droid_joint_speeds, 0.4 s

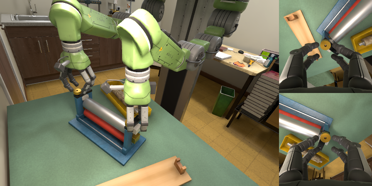R joints -7 54 40 12 123 142 -163, 669 -130 1020, -6 -3 -100, 41 -91 0, 34, tips 19 -25 147, 18 25 147, -18 25 147, -18 -24 147. L joints -7 57 17 42 101 166 149, 673 141 1018, -4 5 -100, -76 -65 0, 35, tips 18 25 147, 18 -25 147, -18 -25 146, -18 25 147. Torso joints 688. Base. Camera 955 312 1336, -72 -43 -54, -57 81 11

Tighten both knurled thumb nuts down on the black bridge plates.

[0.00, 0.01, -0.05, 0.06, -0.02, 0.06, 0.23, 0.92, -0.002, 0.013, 0.000, 0.000, -0.024, 0.000, 0.000, -0.020, 0.000, 0.000, 0.019, 0.001, 0.00, 0.01, 0.01, -0.02, 0.06, -0.08, -0.21, 0.92, 0.000, -0.022, 0.000, 0.000, 0.020, 0.000, 0.000, 0.019, 0.000, 0.000, -0.021, 0.000, 0.000, 0.000, 0.000, 0.000]
